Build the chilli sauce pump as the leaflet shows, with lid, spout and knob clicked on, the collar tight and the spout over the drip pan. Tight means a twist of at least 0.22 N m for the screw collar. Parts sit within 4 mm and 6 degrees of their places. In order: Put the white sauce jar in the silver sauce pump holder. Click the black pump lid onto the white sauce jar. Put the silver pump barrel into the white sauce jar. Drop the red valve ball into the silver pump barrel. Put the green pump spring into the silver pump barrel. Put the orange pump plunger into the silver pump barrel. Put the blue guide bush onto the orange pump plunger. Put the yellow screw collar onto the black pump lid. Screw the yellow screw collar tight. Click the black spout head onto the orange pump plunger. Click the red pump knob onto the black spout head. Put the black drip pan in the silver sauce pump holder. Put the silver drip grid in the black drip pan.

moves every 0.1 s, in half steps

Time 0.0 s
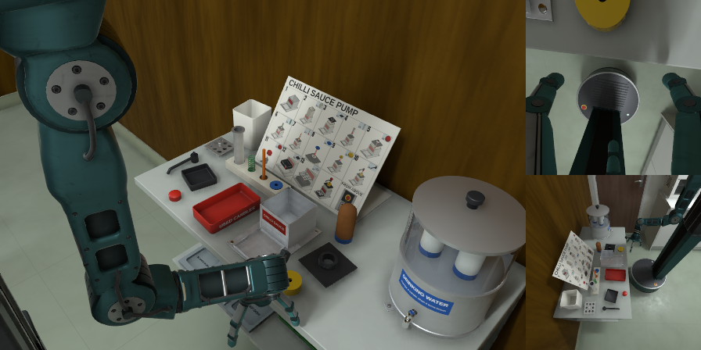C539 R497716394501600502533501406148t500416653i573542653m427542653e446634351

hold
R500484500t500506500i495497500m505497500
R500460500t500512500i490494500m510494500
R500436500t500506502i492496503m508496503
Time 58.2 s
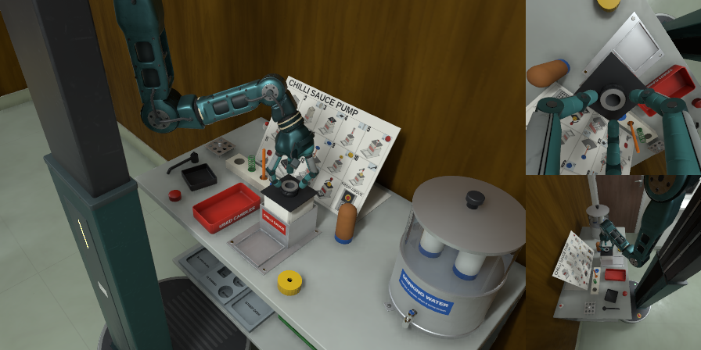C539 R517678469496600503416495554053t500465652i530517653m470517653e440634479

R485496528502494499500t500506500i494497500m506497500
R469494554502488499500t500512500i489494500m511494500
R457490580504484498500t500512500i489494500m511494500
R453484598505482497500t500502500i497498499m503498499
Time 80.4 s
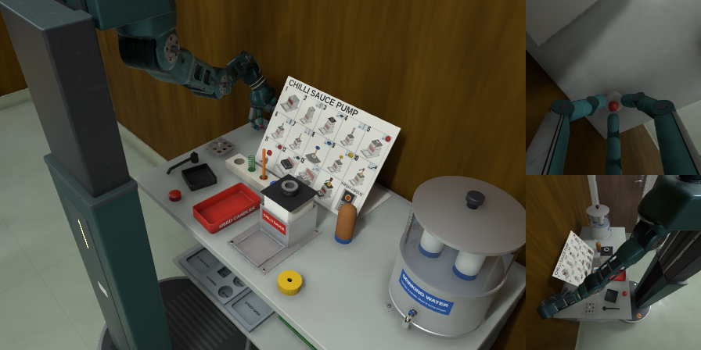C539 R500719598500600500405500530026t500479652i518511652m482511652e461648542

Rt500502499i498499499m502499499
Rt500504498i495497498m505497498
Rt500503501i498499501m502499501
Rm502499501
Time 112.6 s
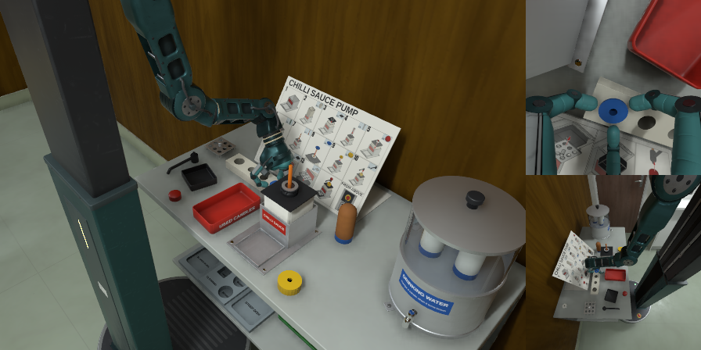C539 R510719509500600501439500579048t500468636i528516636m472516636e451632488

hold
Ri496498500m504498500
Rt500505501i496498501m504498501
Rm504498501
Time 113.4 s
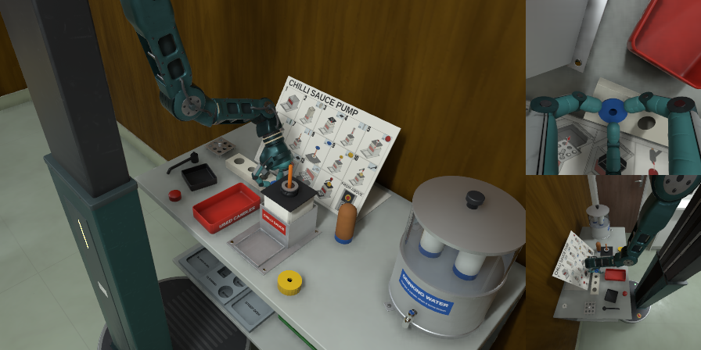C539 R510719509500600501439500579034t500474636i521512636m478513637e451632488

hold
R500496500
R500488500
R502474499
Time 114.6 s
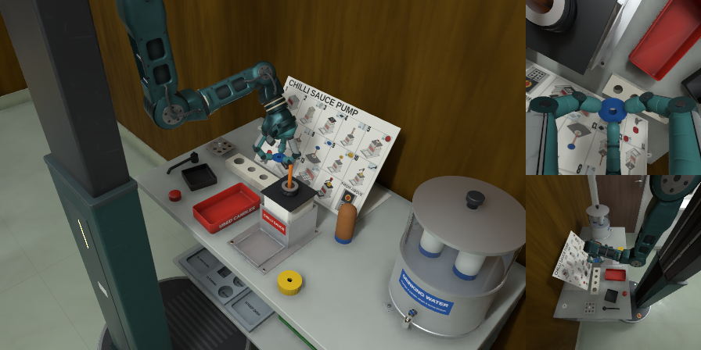C539 R511685501501600500431500572034t500474636i522512636m479512636e442633481

R512408440
R512414429
R512422422500502500500
R515430414500506500500
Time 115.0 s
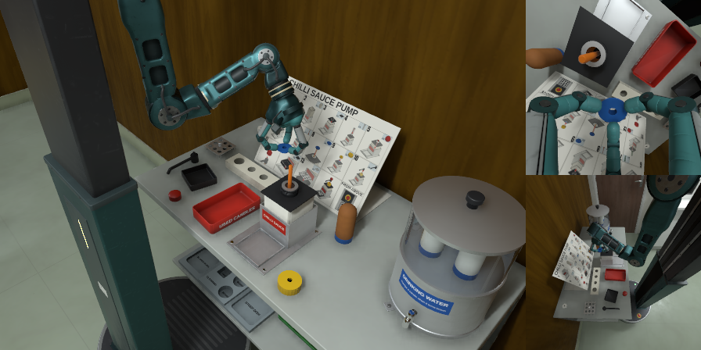C539 R514669488500600501431500572034t500474636i522512636m479512636e442633481

R516436411498510501500
R515446419498512501500
R512458431498514501500
R509474455498510501500
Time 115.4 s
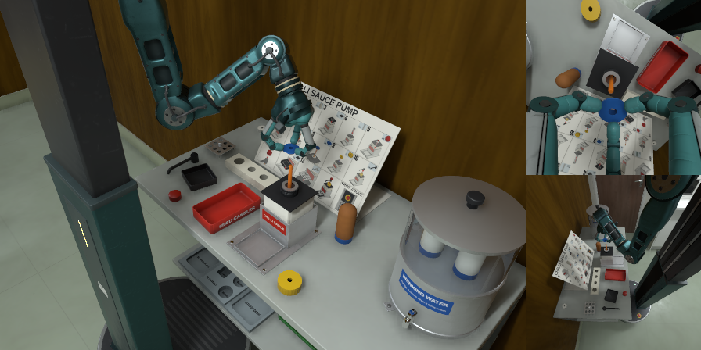C539 R517657470500600501438499578034t500474636i522512636m479512636e448633480

hold
hold
Rt500503498i497497499m503498499
hold
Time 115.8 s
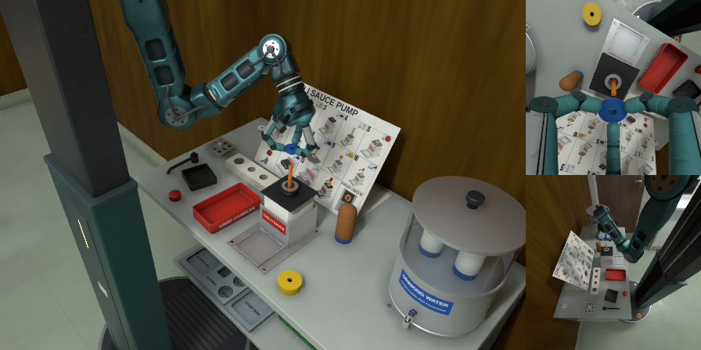C539 R517657469500600500438500579034t500474636i522512636m479512636e450633480

R500500500
R500504500i497497498
R500518500502502499500i497497498
R498530501504502498500i497497498
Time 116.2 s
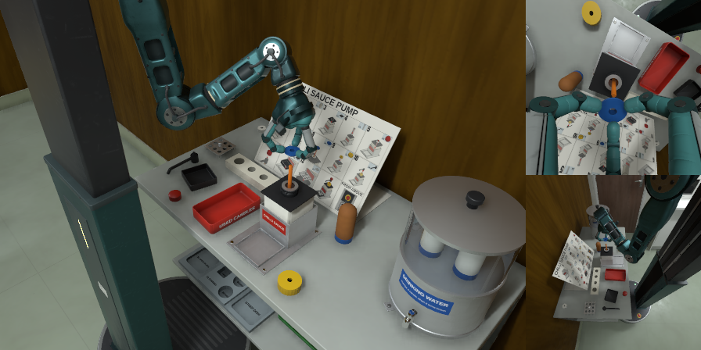C539 R517659469500600501439499579034t500474636i522512636m479512636e449633480

R498538501504500498500i497497498
R498538501i497497498
R498534501502500499500i497497498
R500528500i497496498
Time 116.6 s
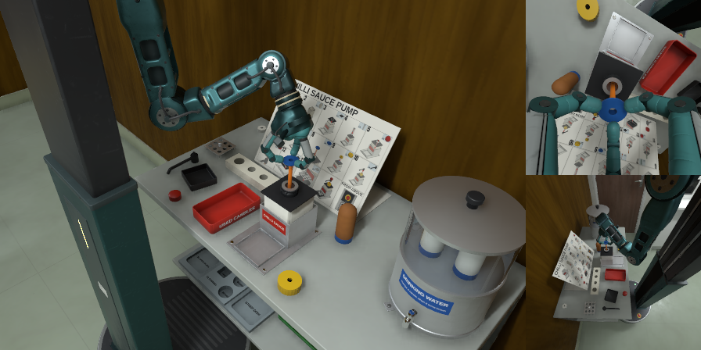C539 R517666470501600503439498579034t500474636i522512636m479512636e445633480

R500520500i497496498
R500514500i497496498
Ri497496498
R500502500i497496498
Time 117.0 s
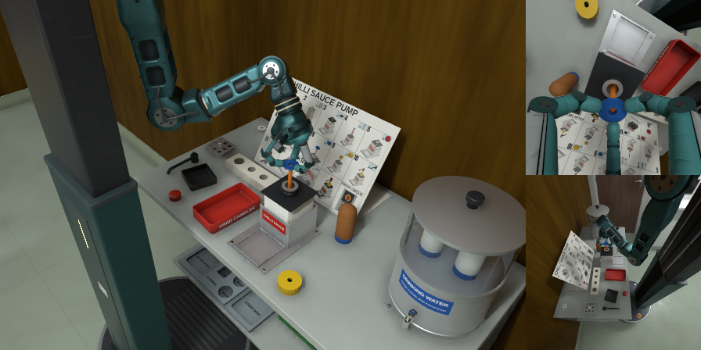C539 R517669470501600503439498579034t500474636i521512636m479512636e444633480

Ri497496498
Ri497496498
R500508500i497496498
R500530500i497496498
R499552498i497496498
R501564497i497496498
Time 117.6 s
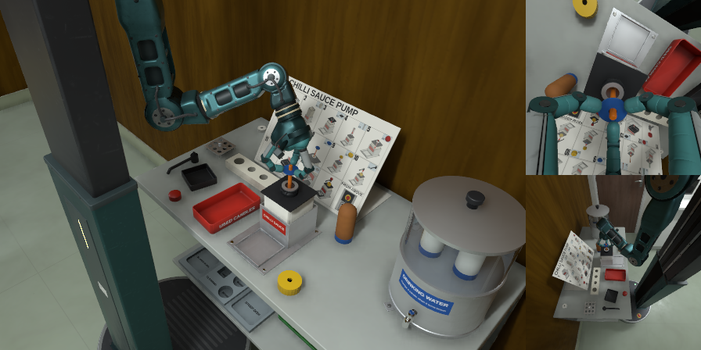C539 R517674469501600503439498579034t500474636i521512636m479512636e442633480

R501564497t500504498i497496498
R500550500i497496498
R500530500i497496498
R500514500i497496498
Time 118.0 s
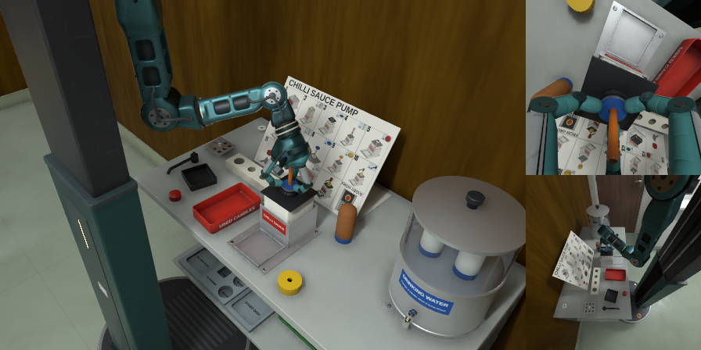C539 R517685469501600503439498579034t500474636i522512636m479512637e440633479

Ri497496498
Rt500503498i497496498
Ri497496497
Ri497496497
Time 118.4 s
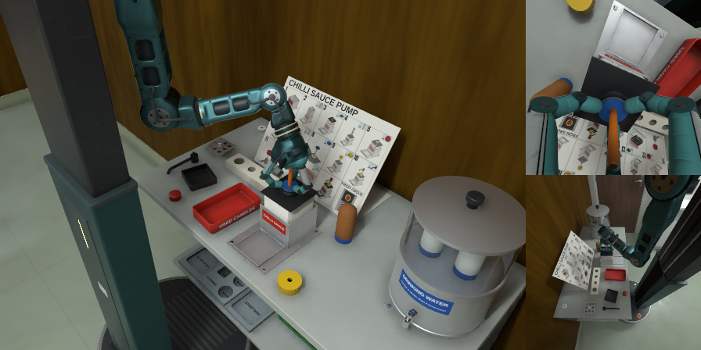C539 R517685469501600503439498579034t500474636i521512636m479512637e440633479

Rt500502499i498498499m502499499
Rt500501500i500499500m501500500
Rt500499500i501500500m499500500
Rt500498500i502501500m498501500
Rt500497500i502501500
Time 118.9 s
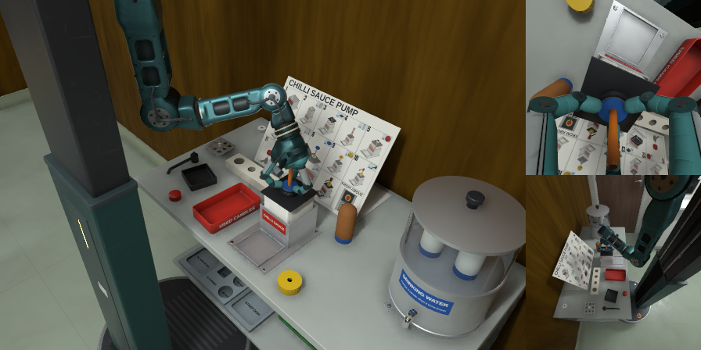C539 R517685469501600503439498579035t500473636i522513636m478513636e440633479

Rt500497500i503502500m497502500
Rt500495500i505503500m495503500
hold
hold
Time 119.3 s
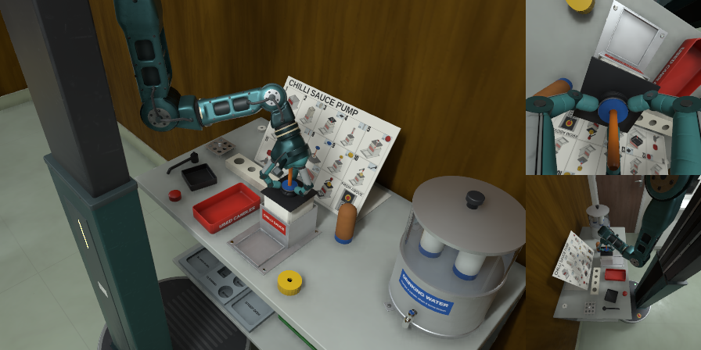C539 R517685469501600503439498579046t500468636i527515636m473515637e440633479

Rt500499501
R501492502
R501476502
R500458500
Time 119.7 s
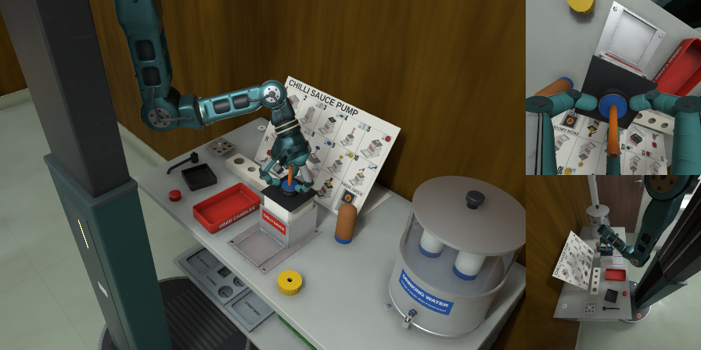C539 R517683469501600503439498579048t500467637i528516636m472516637e440633479

R500442500
R500434500
R502430499
R500434500
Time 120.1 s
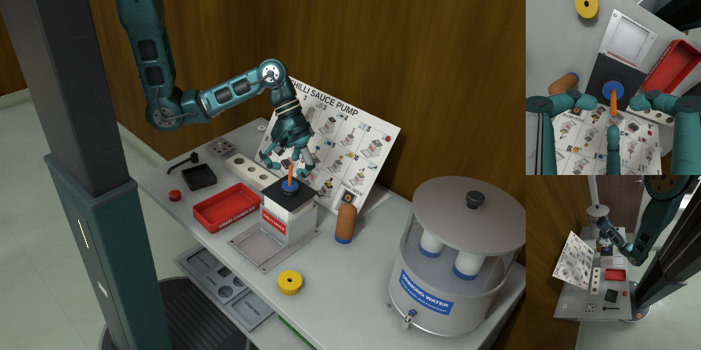C539 R517669469501600503439499579048t500467637i528516636m472516637e443633480

R500444500
R500460500
R500480500
R500494500
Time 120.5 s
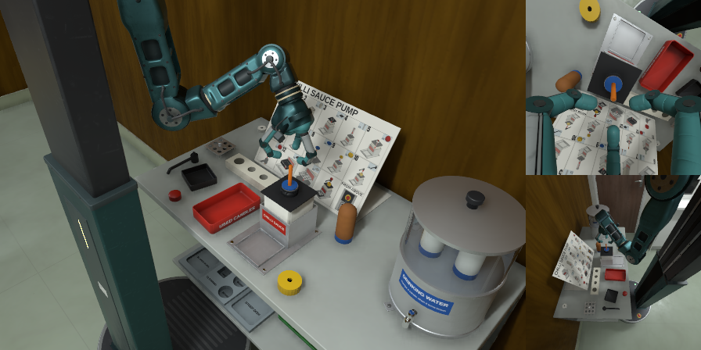C539 R517662469501600503439499579048t500467637i528516636m472516637e446633480

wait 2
Rt500499501i501501502m499501501
Rt500491508i509505509m491505508
Rt500478514i524514516m476514516
Rt500460514i537521514m463522514
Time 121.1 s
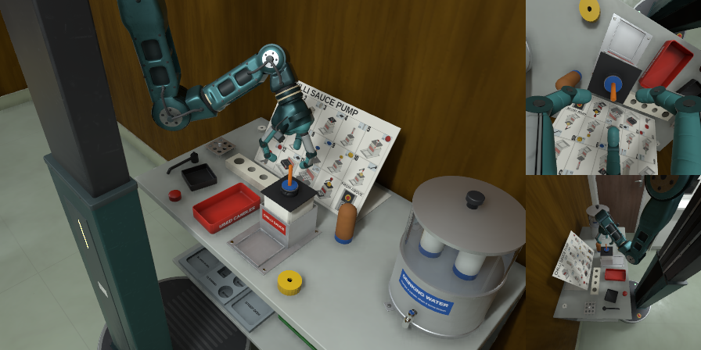C539 R517662469501600503439498579082t500452648i544525649m457525649e446633480

Rt500461508i534520507m465520507
Rt500471501i523513500m477513500
hold
hold
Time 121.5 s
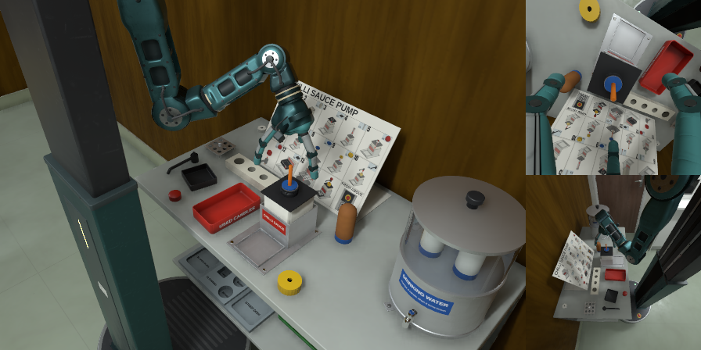C539 R517662469501600503439498579148t500417653i572542653m428542652e446633480

hold
hold
R499510476500506500500t500510500i496498500m504497500
R499520449500514500500t500514500i491495500m509495500
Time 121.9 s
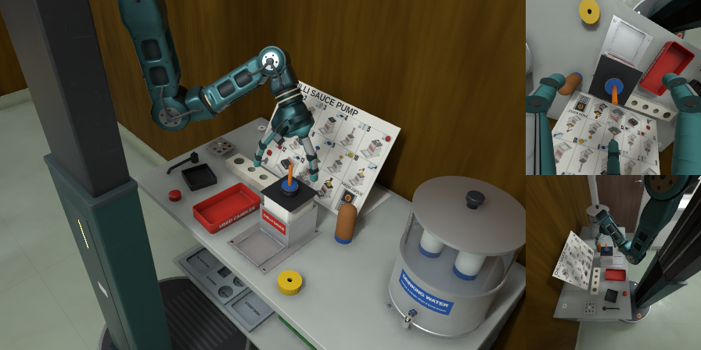C539 R517662468501600503440498580148t500418653i572542652m428542652e446633480

R500534428500520500500i489494500m511494500
R499546418498522501500t500507500i490494500m510494500
R498556416498520501500t500505500i490494500m510494500
R497562419497518499500t500504500i490494500m510494500
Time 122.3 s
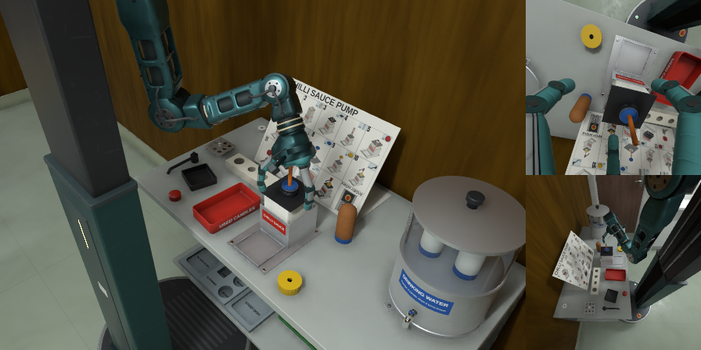C539 R517671452501600503452498588120t500431653i559534653m441534653e446633478

R499568422497516499500t500505500i490494500m510494500
R498572425496516500500t500506500i490494500m510494500
R500574428496514500500t500508500i490494500m510494500
R500578433497510499500t500508500i490494500m510494500
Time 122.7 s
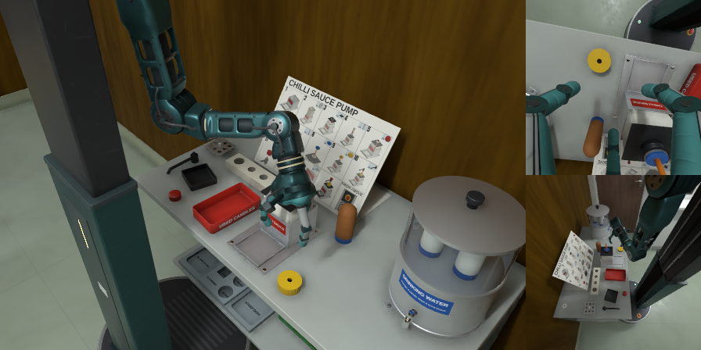C539 R516688434500600501463499593093t500440653i545526653m455526652e448633476

R499580436498510501500t500509500i496498500m504498500
R499580440498510501500t500509500i496498500m504497500
R500570451497508499500t500508500i497498500m503498500
R499556462497506499500t500501500i499500500m501500500
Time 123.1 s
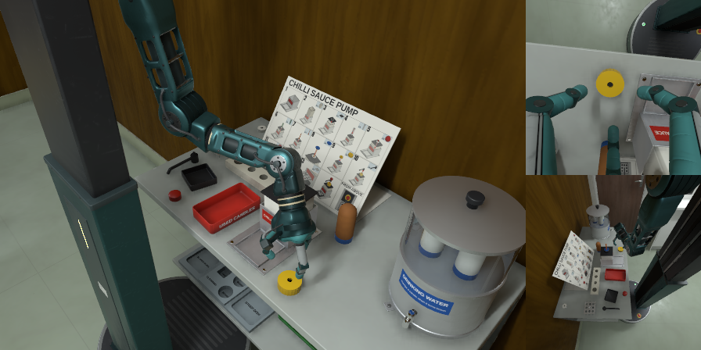C539 R516704423500600501469499595078t500450653i540523653m460523653e454632471

R498532479t500503499i494497499m506497499
Rt500502500i498499500m501499500
Rt500505500
Rt500502500i499499500m501499500
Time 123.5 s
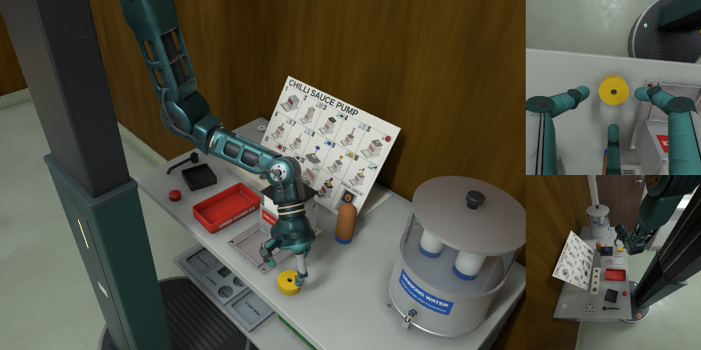C539 R516706421500600500470500595073t500454652i538522652m462522652e455631470

R500504500t500502500i501500500m499500500
R500520500t500502500
R500540500
R498554501
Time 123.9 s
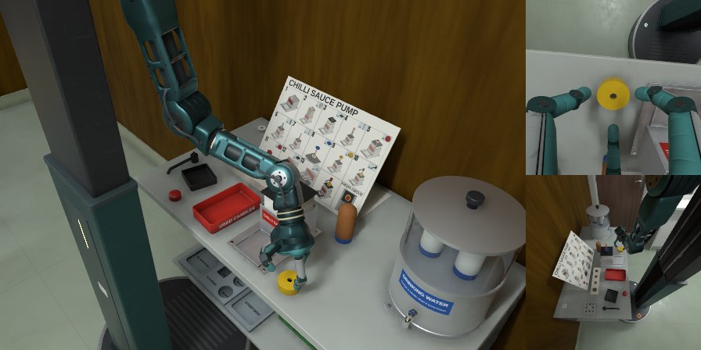C539 R516712421500600500470500595072t500456652i538522652m462522652e457631469

R500558500
R500550500
R500534500
R498518501
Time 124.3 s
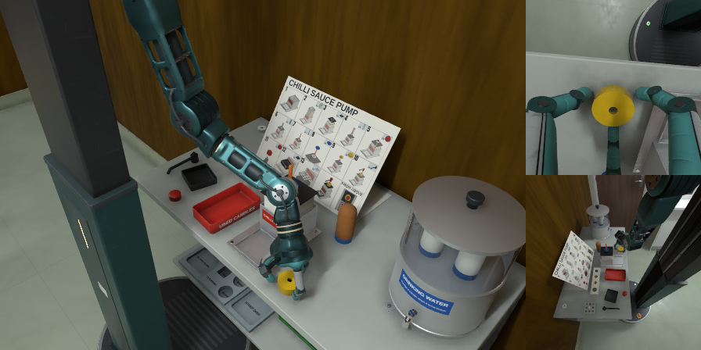C539 R516721421500600500470500595072t500456652i538522652m462522652e461629466

hold
R500500500498500501500
hold
hold
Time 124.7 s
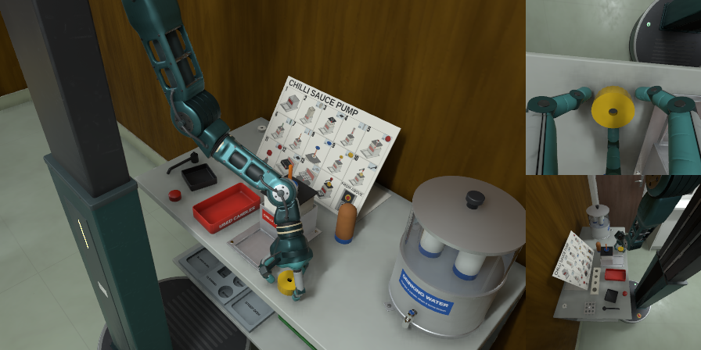C539 R516721421500600499470500595072t500456652i538522652m462522652e462629466

Rt500503500i498499500m502499500
Rt500508500i493496500m507496500
Rt500502500i499499500m501499500
Rt500509498i488493497m512493497
Rt500502500i498499500m502499500
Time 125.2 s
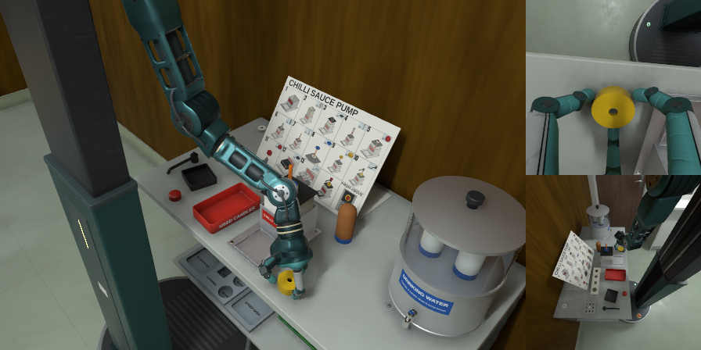C539 R516721421500600500470500595063t500460652i535520652m465520652e462629466

Rt500504501i497498501m503498501
Rt500507499i491495498m509495498
Rt500520493i475485489m525485489
Rt500530486i463479478m538478478
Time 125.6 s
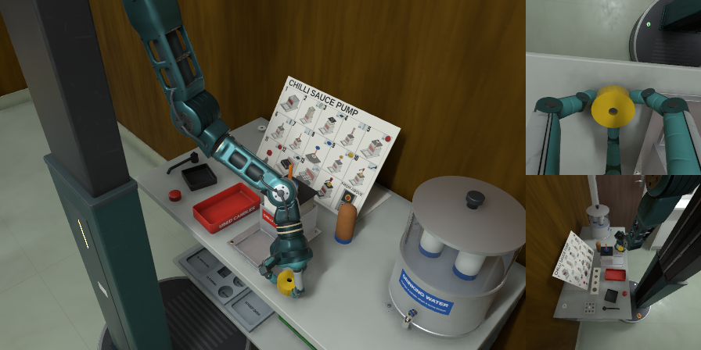C539 R516721421500600500470500595053t500465652i530517652m470518652e462629466

Rt500531486i463479478m538478478
R500496500
R500480500
R500462500
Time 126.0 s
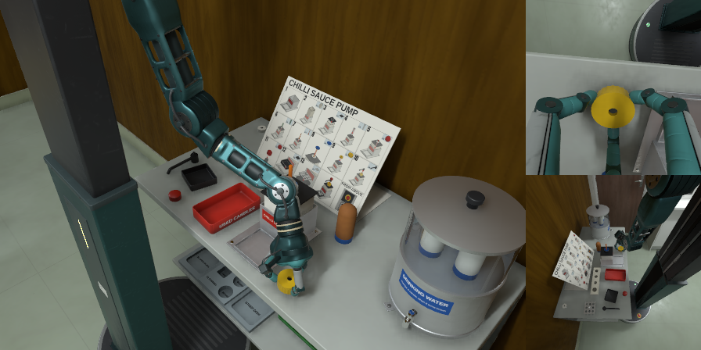C539 R516719421500600499470500595052t500465652i529517651m470517652e461629467

R501452502
R499452503
R500452500
R500456500
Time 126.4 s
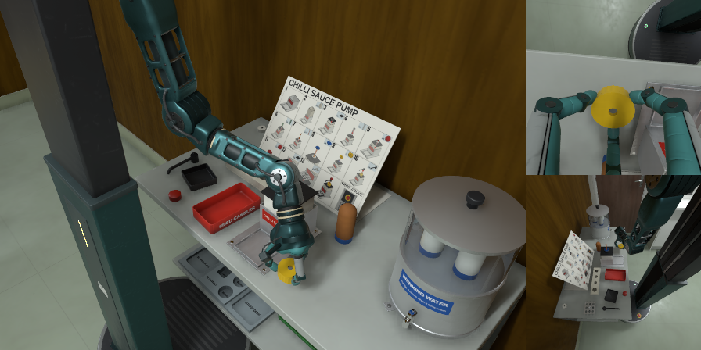C539 R516709421500600499470501595052t500465652i529517651m470517652e456631469

R502470499
hold
hold
hold
B499500499
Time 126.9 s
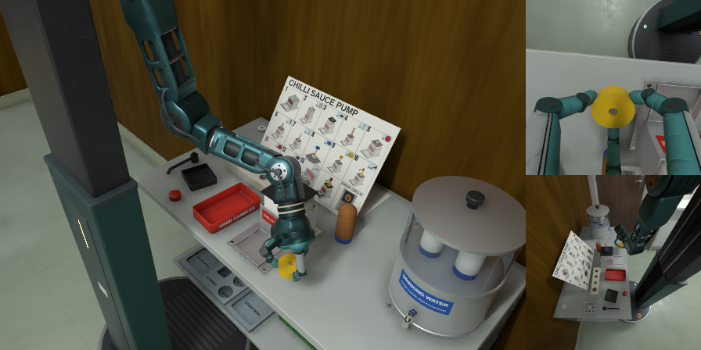C539 R516706421500600499470500595052t500465652i529517651m470517652e455631470

B494500493
B485500480
R496500497 B474501464
B464502450
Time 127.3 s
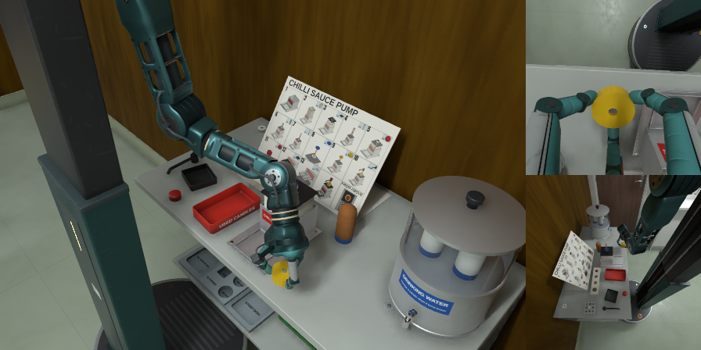C539 R510706414499600499475501597052t500465652i529517651m470517652e451631465

B455502439
B449503432
R496498497 B445504426
B444504423
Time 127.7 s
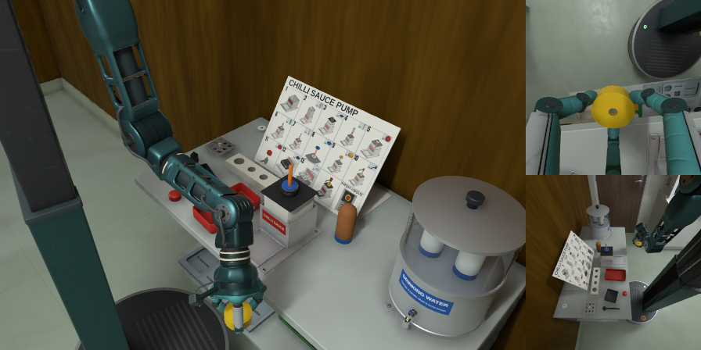C539 R486706388499600500491500600052t500465652i529517651m470517652e434631447

B445504427
B448503431
B453503438
B461502447
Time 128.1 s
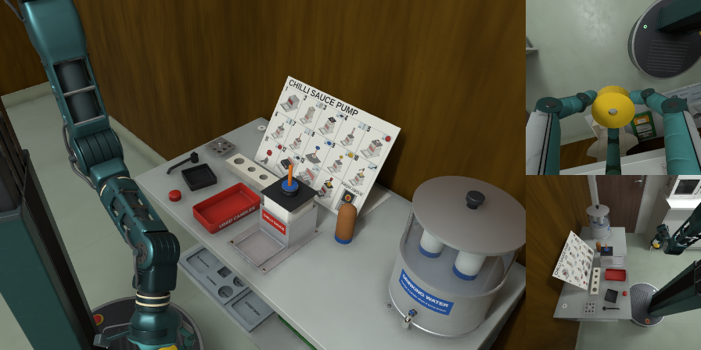C539 R450706363500600500512500599052t500465652i529517651m470517652e413631432

R502500504i464480480m537479478 B470502459
R504500504i464480480 B481501475
Ri464480480
R508500503i464480480
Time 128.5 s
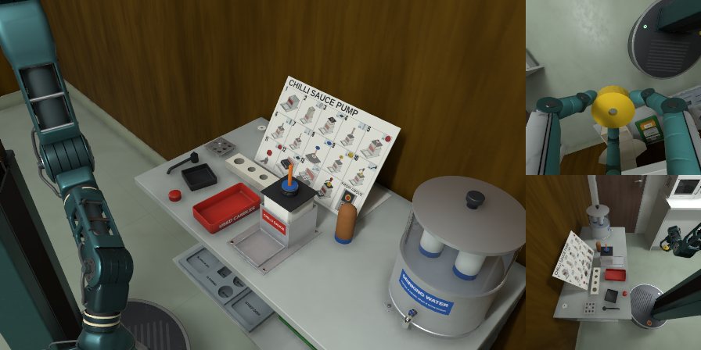C539 R430706354500600500522500597052t500465652i529517651m470517652e403631427

Ri464481480
Ri464481480
Ri464481480
Ri464481480
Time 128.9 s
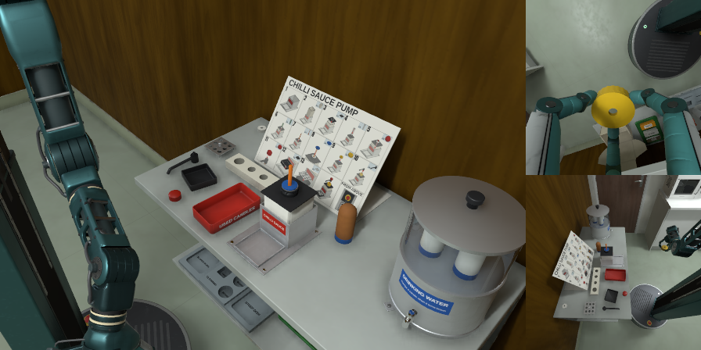C539 R432706355499600500522500598052t500465652i529517651m470517652e404631427

Ri464481480
Ri463481480
Ri463481480
Ri463481480
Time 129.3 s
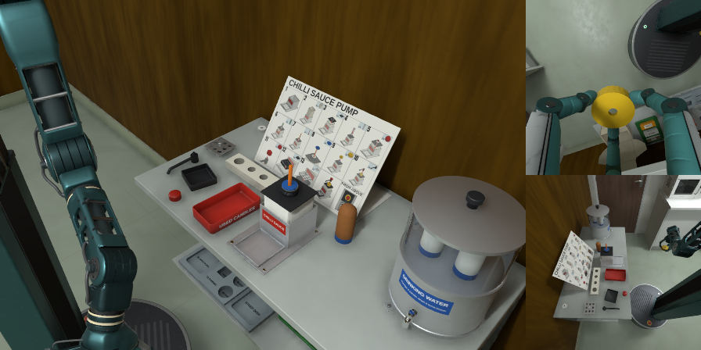C539 R431706355499600500522500597052t500465652i529517651m470517652e404631427

Ri463481480
R508494512500496500500i463481480
R522486531500488500500i463481480
R540476554500480500500i463481480
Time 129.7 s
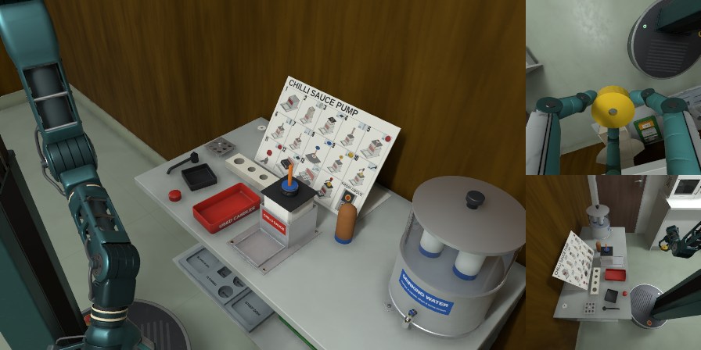C539 R433705357499600500519500598052t500465652i529517651m470517652e403632429

R553466570500472500500i463481480
R558460580500468500500i463481479
R560458584502466499500i463481479
R561456581502464499500i463481480
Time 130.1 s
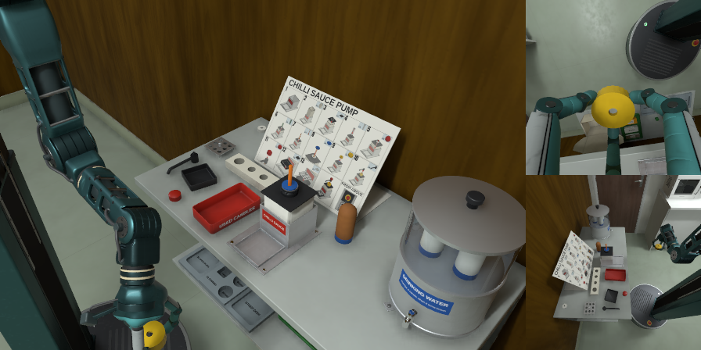C539 R445697373499600499497501600052t500465652i529517651m470517652e399633438

R561454581502462499500i463481480
R561454581502462499500i463481480
R561454581502460499500i463481479
R561454581502460499500i463481479
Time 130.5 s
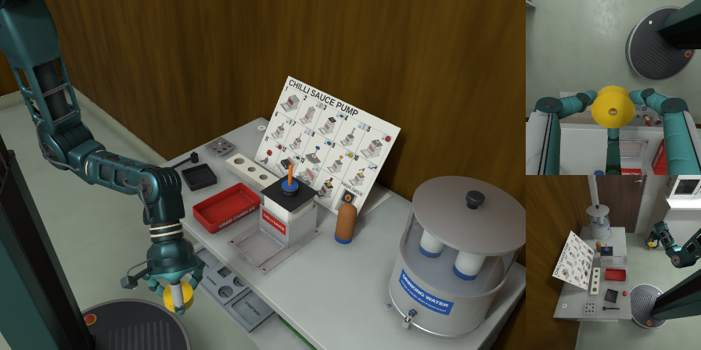C539 R457687390500600499470501595052t500465652i529517651m470517652e397633442

R561454581502462499500i463481480
R560452580502462499500i463481480
R560452580502460499500i463481480
R563454580502462499500i463482479
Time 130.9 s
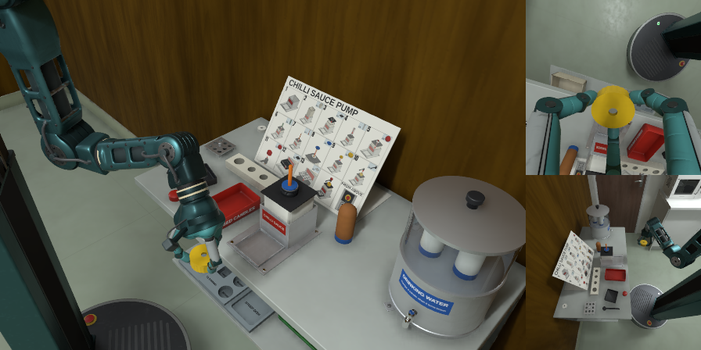C539 R469678407500600499445501583052t500465652i529517651m470517652e399633442

R564456582502462499500i463482479
R562458583503464501500i463482480
R562460583501464502500i463482480
R564462582500466500500i463482480
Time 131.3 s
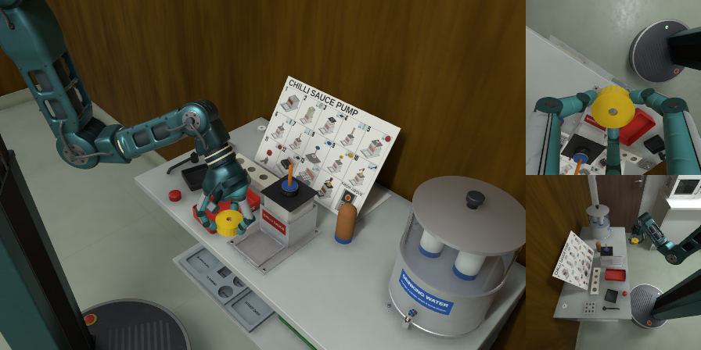C539 R482669424500600499425500566052t500465652i529517651m470517652e407632442

R563464585502468499500i463482480
R564468587502468499500i463482480
R563470585502470499500i463482480
R564476584502470499500i463482480
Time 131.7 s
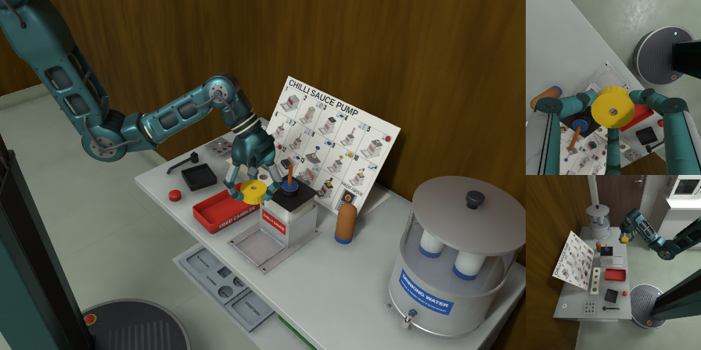C539 R494663439500600499413500549052t500465652i529517651m470517652e419630446

R566480588502472499500i463482480
R566488588502474499500i463482480
R564494587502478499500i463482480
R557500579500480500500i463482480
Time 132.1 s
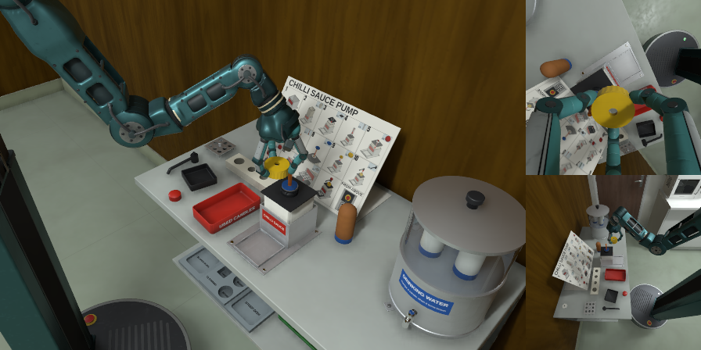C539 R508660457500600500405500531052t500465652i529517651m470517652e432624452

R550502569500484500500i463482480
R535504547502490499500i463482480
R515502521i463482480
Ri463482480
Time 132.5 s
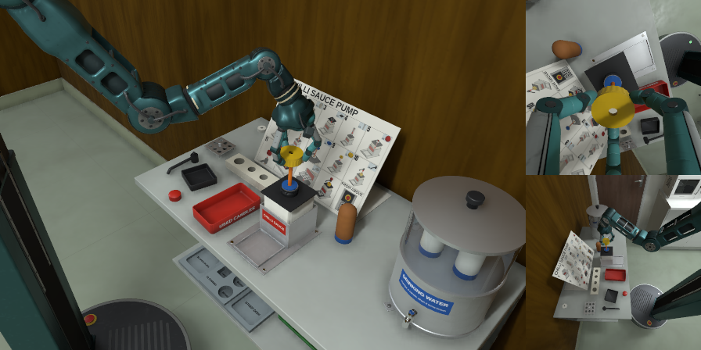C539 R517660470499600500402500522052t500465652i529517651m470517652e439620456

Ri463482480
Ri463482480
Ri463482480
Ri463482480
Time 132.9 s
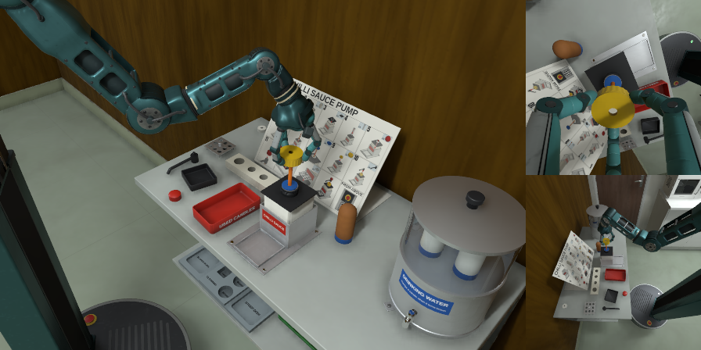C539 R517660470500600500402500522052t500465652i529517651m470517652e438620456

R502508499i463482480
R501514497502500499500i463482480
R500520496i463482480
R501522497i463483480
